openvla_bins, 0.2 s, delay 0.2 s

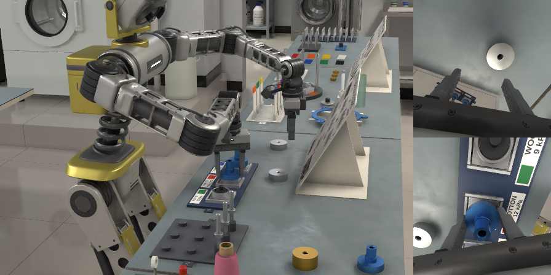R 66 100 1894, 3 95 32, -99 6 -10, 56. L 271 -18 2143, 2 95 33, 7 -33 94, 76. Base. Camera 1567, -2 -95 -32

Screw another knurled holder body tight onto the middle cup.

128 128 128 128 126 129 163 128 128 128 128 128 128 175 128 128 128
